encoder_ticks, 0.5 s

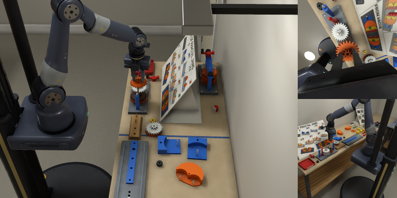R joints -30 27 97 1 56 130, 407 203 964, 0 1 -100, 98 -18 0, 30. Torso joints 505. Base. Camera 527 -1120 2022, -4 75 -67, 100 4 -2
1707,2352,3151,2057,2685,3524,30,505,0,0,2048

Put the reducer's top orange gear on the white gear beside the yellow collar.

1877,2375,3163,2053,2650,3334,20,505,0,0,2048
